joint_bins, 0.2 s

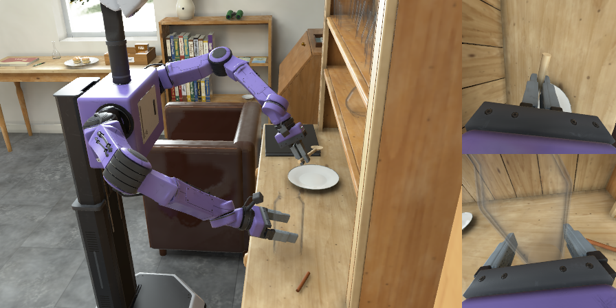R joints 103 62 37 108 -45 41 124, 611 -288 85, 92 21 -34, 23 -97 0, 89. L joints 107 13 61 75 78 53 -49, 663 -4 168, 49 -22 -84, -84 13 -52, 11. Torso joints 771. Camera 588 -1362 863, -12 89 -44, 99 11 -3

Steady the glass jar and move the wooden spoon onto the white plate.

128 128 128 128 128 128 128 201 119 121 113 122 114 124 130 0 128
